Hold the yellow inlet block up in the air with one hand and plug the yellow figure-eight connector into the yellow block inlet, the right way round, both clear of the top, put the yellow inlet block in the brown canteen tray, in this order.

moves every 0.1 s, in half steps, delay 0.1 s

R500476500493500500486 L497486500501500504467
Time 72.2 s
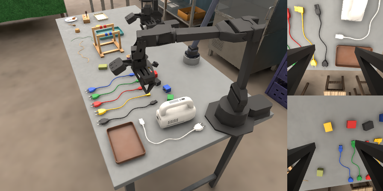C543 R501627497500600502533502406066 L497626397502600500532499405066

R501478502491492502500 L500492507501494504500
R505482504490480503500 L503504518504484502500
R508488507488462504500 L508514534507470502500
R509492508485448504500 L511520549510458503500
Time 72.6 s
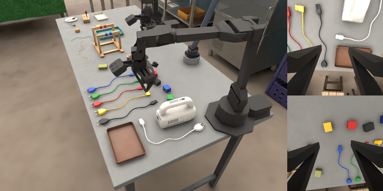C543 R501629497500600502538502408052 L497628397502600501537500407040

R512502509482436503500 L514526562511448502500
R513510508482432503500 L516528568512444503500
R513514508482432503500 L517532572512444503500
R514514509484432505500 L515534574512444503500
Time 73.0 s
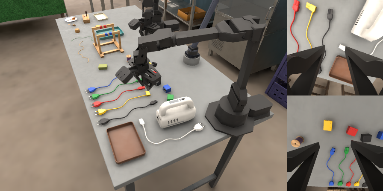C543 R502635498499600497567498426052 L500635406504600507563503422033

R514512509484432505500 L515536574513444500500
R515512506484430505500 L515536574513444500500
R511512504482432503500 L515544571513442498500
R506512505484434502500 L516556568512442496500
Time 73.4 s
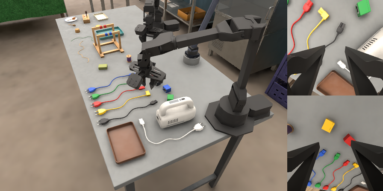C543 R503642499500600493590497457052 L502643417503599514584505447033

R504514505484434502500 L515560564512442493500
R501514504484434505500 L511560559512442493500
R498526504485434504500 L508558554512442496500
R496542505488434501500 L506554548512442496500
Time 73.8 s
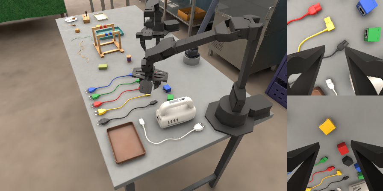C543 R504649501502599489600497495052 L505653426501598520597503478033

R499550506491436502500 L504552542510442497500
R498552504491436502500 L503554535510442497500
R498548501491444502500 L503548528510448497500
R498538501491454502500 L502538519509458498500
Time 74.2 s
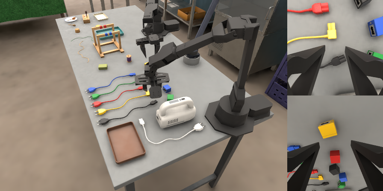C543 R505658502506599487594499533052 L506663432496597525599501510033

R496522498493470500500 L501524512507472500500
hold
hold
L496498505501496502500
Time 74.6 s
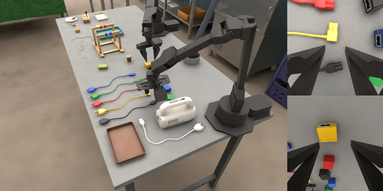C543 R505663502508599486587500549052 L506667433493596527597500525033

hold
hold
R486496501 L489498506502504503500
R470500503 L479500508504512505500
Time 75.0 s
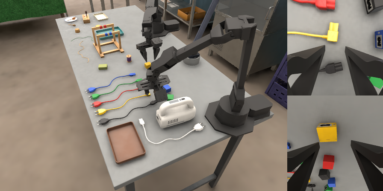C543 R505663502508599486587500549052 L506667433493596527596499526033

R464508505494502499500 L476506508504516505500
R468520504 L478512504
R481528502 L487518502
R494532499497502500497 L491520504501502504496
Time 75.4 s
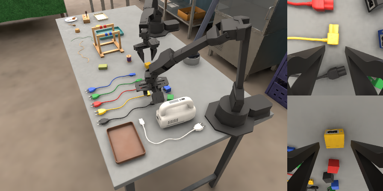C543 R501666503508598485587500549052 L505670434495596529598499519033

R500530497 L490514507
R500522497 L488506511501500504500
R500512497 L488498514
R500504497 L488494514
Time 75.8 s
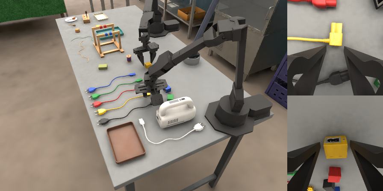C543 R501671503508598485588500548049 L504673434494596529598500520029

hold
hold
hold
L487488510
R499492496497498500460 L487488510501500504471
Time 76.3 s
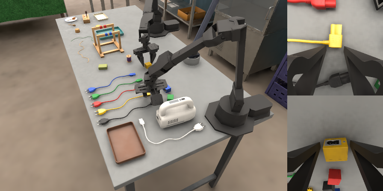C543 R501672503508598485588500548049 L504674435494596529598500519029

R499492496497498500460
R499492496497500500460
R499492496498500501463 L489490508
hold
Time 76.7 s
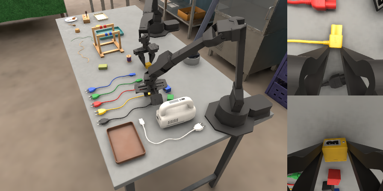C543 R501673503509598485587500549034 L504674435494596528598500519017

hold
R498484494 L489484508
R498450487494500502500 L489458508502500506500
R497412480488502501500 L488422507504500509500
R500384473473504498500 L485382506510500513500
R502366466458504491500 L481350504518500514500
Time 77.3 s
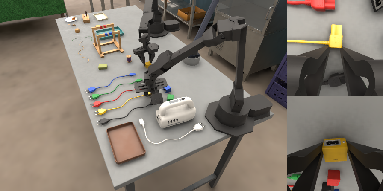C543 R501672504509599487588499548034 L504672435495596529598500519017

R500366463450506487500 L482338503529498516500
R498378467448506484500 L485338504538498517500
R497384462448508484500 L490346507544498519500
R501384457448510484500 L494360509546498518500
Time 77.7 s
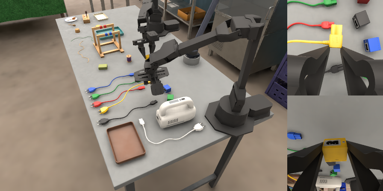C543 R502656499514594468588503547034 L503652436491591539598501519017

R504384452448510484500 L501378512548498517500
R506382448448510484500 L507394512548498517500
R507378442445508483500 L508406514548496517500
R506376438445508483500 L510418517548496514500
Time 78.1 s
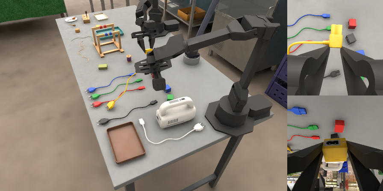C543 R503643493520581446590506543034 L504636438486579560598502520017

R511390434448508481500 L509426518548496514500
R514404432453508480500 L507432520548498514500
R515404429451510481500 L509438518548498517500
R513404428451510481500 L509444518548498514500
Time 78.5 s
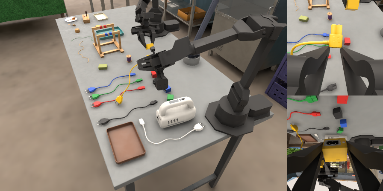C543 R505631484526564428592507538034 L506626440482561577598502522017

R516402428451508481500 L506456518548496511500
R519398428452508479500 L504466519549496509500
R519396428452508479500 L505472516549496509500
R521396427452508479500 L506472515549496509500
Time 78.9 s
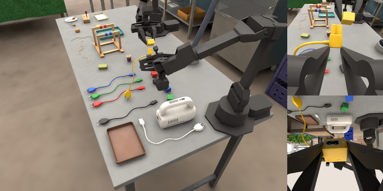C543 R507621474527543414594507533034 L507621444479539590597502522017

R522394429452506479500 L508466517550496510500
R525394429452504479500 L509462518548496511500
R524392435450504477500 L507456520548496511500
R523392438450504477500 L508452521548498511500
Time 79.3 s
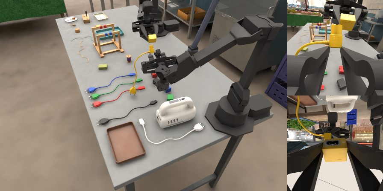C543 R509609463527520406596505528034 L509618446476514596597500524017

R521390442449504478500 L510448520548498511500
R521390444450504477500 L510444517547498513500
R518398454456502481500 L510446513541498512500
R517410465462502483500 L507452510534498509500
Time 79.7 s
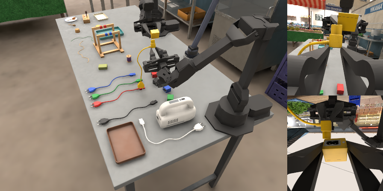C543 R511598453525495403597502525034 L510611449475489596597499525017

R513428480 L505466506
hold
L505488506
R511460502490498500500
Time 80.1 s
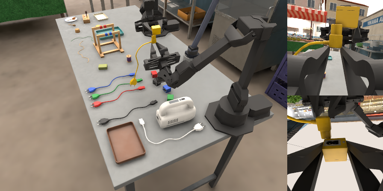C543 R512591449522481404597498523034 L510606449473475593596498527017

hold
hold
hold
hold
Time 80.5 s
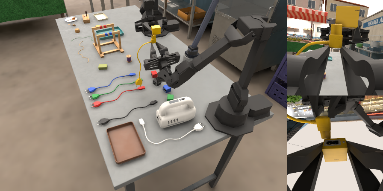C543 R512591448522481404597498523034 L510606449473475593596498527017

hold
hold
hold
hold
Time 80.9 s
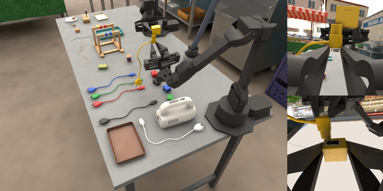C543 R512591448522481404597498523034 L510606449473475593596498527017

hold
hold
hold
hold
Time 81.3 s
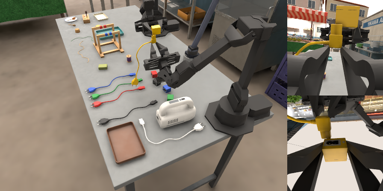C543 R512591448522481404597498523034 L510606449473475593596498527017

hold
hold
hold
hold
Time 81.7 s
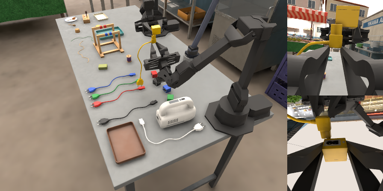C543 R512591448522481404597498523034 L510606449473475593596498527017

hold
hold
hold
hold
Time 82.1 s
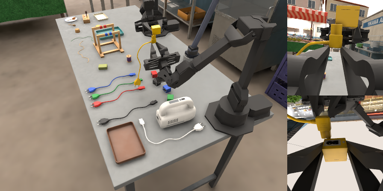C543 R512591448522481404597498523034 L510606449473475593596498527017

L499502506500500500500
L494510505
L498516521501510502500
R511462504 L505512536505522506500
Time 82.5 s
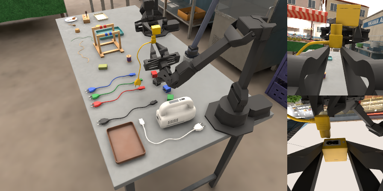C543 R512591448522481404597498523034 L510607450473475593596497527017

L511488539507524512500
L512468529505518514500
L508462514
L504466505
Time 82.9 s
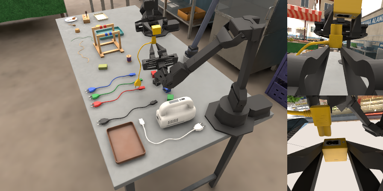C543 R512591448522481404597498523034 L511609454482473595598498518017

hold
hold
hold
hold
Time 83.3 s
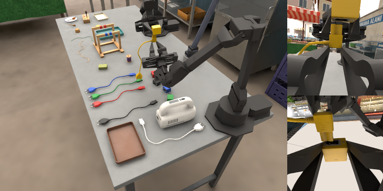C543 R512591448522481404597498523034 L511608454483473595599498517017

hold
L509480498
L515486494499502508500
L518490494
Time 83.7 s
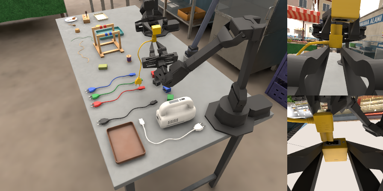C543 R512591448522481404597498523034 L511608455483473595599498517017

hold
L507482492499500508500
L501474494
hold
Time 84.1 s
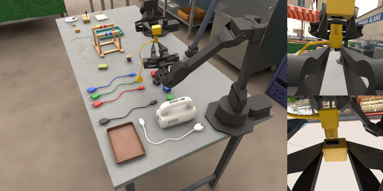C543 R512591448522481404597498523034 L513608454485474595599499515017

L498472497500498507500
hold
hold
hold
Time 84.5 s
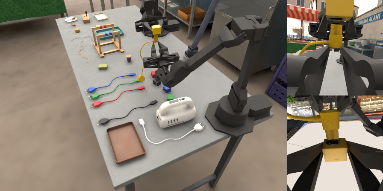C543 R512591448522481404597498523034 L513608454485475596599500515017

hold
L499470496505500506500
L500466493
L498464494
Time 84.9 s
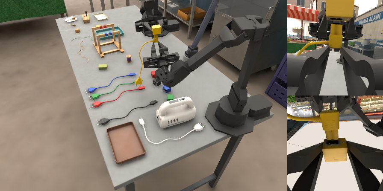C543 R512591448522481404597498523034 L513608454485475596599500515017

L498466494
L498466494
L498464494
L499462496500498507500
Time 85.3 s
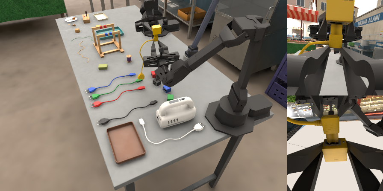C543 R512591448522481404597498523034 L513606454486474596599499515017

L498464497
L501464494
L501466492502500509500
L502466496
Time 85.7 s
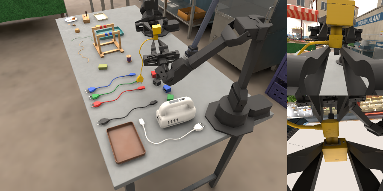C543 R512590448522480405597498523034 L513605454485475596599499515017

L500466500
L501466502
R506468505
hold
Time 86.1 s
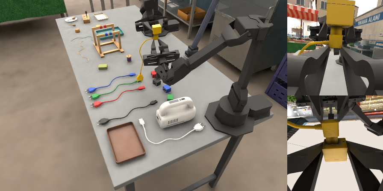C543 R512590448522480405597498523034 L513605454486475596599499515017

hold
hold
R507484500497500502500 L502458499507500510500
R506500495501500502500 L503446498508500511500
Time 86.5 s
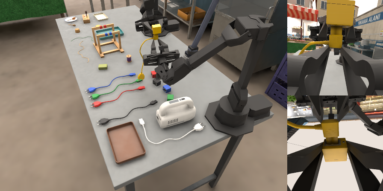C543 R512590448522480405597498523034 L513605454485475596599499515017

R505522494506502501500 L504432495510500513500
R504546489511502502500 L507422492512500516500
R503566488515502504500 L506414488514498519500
R502584486520502503500 L505408484517498522500
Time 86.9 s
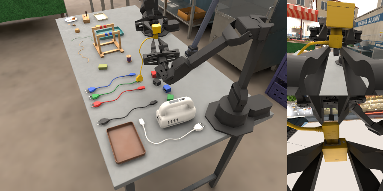C543 R512590448522480405597498523034 L513603454486475596599498514017

R501600484522504503500 L505402484518498524500
R501612482525504504500 L507398482520496527500
R501616482528504504500 L507398482
hold
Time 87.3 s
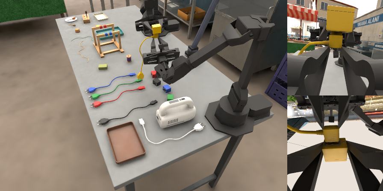C543 R512590448521480404598498522034 L513602454486474596599497514017

hold
R499604486522502503500 L506408485516496525500
R502568493514502502500 L504426489513496520500
R506522501504500502500 L502446493506496515500
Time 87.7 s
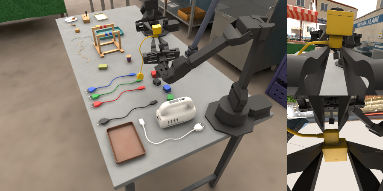C543 R513590448521481404598498522034 L513602453486474595599498514017

R510478510493496500500 L500466497501496512500
R512442516486496501500 L500482500496498508500
R511448514487496500500 L500480500
R510460510492498499500 L500476497499498508500
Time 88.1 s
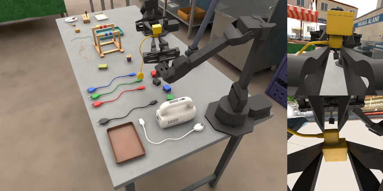C543 R513590448522479405597499522034 L513601454486474596599498515017

R509464508493498500500 L500476497
hold
hold
hold
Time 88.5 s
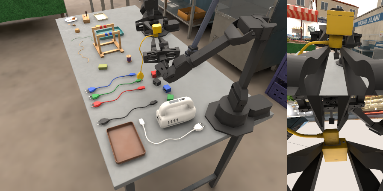C543 R513590448522479405597498523034 L513601454485475596599499515017

R509464508493498500518
hold
hold
hold
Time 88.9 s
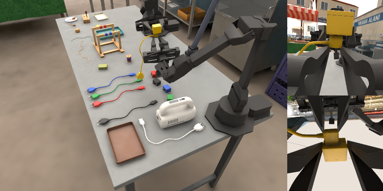C543 R513590448522479405597499523044 L513601454485475596599499515017

R507464512
R500458540 L500476493499500506500
R488454574490500500500 L499478488494498505500
R476450608488502501500 L493478478484498502500
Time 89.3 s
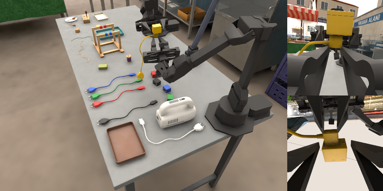C543 R513591449522480405597498523052 L513601454485476596599499515017

R464450626 L489478466476496501500
R464464619488504501500 L483480450470496500500
R471472599 L481482437466496501500
R484470569 L475490424466498498500
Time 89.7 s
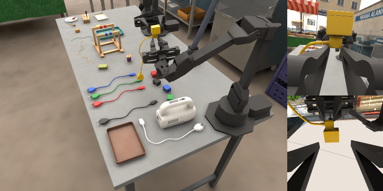C543 R509591464522479405597499522052 L511602450484487598599497515017

L470498413465498493500
L466498398465500493500
L462500389465500493500
L459498381464498495500
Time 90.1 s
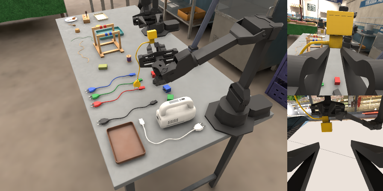C543 R508592471521478405598499522052 L507603438484506598598494517017

L458496377464498495500
L458494374464498495500
L458494374464498495500
L460496373462498496500
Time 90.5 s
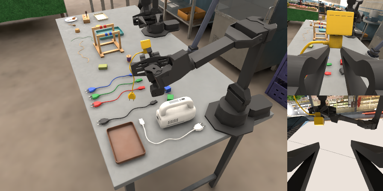C543 R508592471521478405598499522052 L501605419484526595598493518017

L463498373462498496500
L465498376462498496500
L467496382464498495500
L468492394464498495500
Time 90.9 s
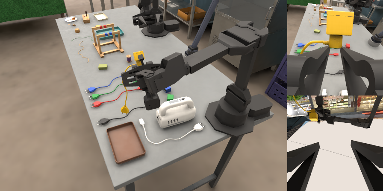C543 R508592471521478405598499522052 L495606400485545588598492520017

L471492404461498494500
L474504422462500496500
L476518438460500497500
L487540455459500498500
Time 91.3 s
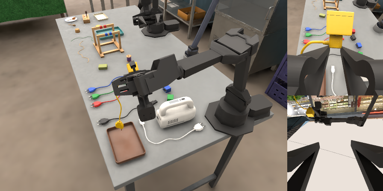C543 R508592471521478405598499522052 L490608385488562577597491522017

L496558471459498498500
L500582487460500500500
L504602495460500497500
L504614492462500496500
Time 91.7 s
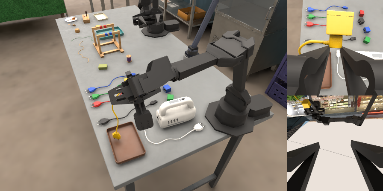C543 R508592471521478405598499522052 L488619378490577563597492525017

L504622482464500495500
L501624462466500495500
L499624438468500494500
L493626418465498493500
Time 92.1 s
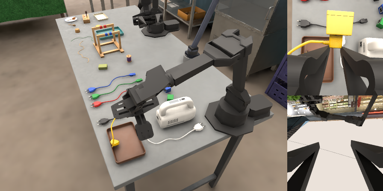C543 R508592471521478405598499522052 L489639375493588547596493527017

L488618404464498495500
L490594406468498497500
L491566422474498499500
L491532444
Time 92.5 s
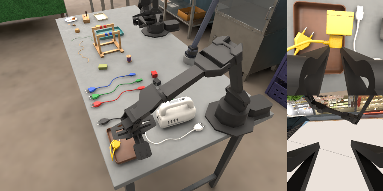C543 R508592471521478405598499522052 L488660363498595531596493529017

L489506466488500504500
hold
hold
hold
